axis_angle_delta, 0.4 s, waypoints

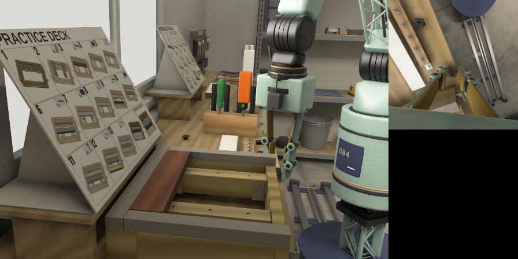R 623 251 29, -1 -1 -100, -51 86 0, 32. Base. Camera 1155 1000 388, -35 -89 -28, -93 36 3

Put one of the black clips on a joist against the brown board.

position: 0.0 0.0 -0.3; rotation: 0.25 -0.97 0.03 0.1; gripper: 0.0
base: 0.0 0.0 0.0
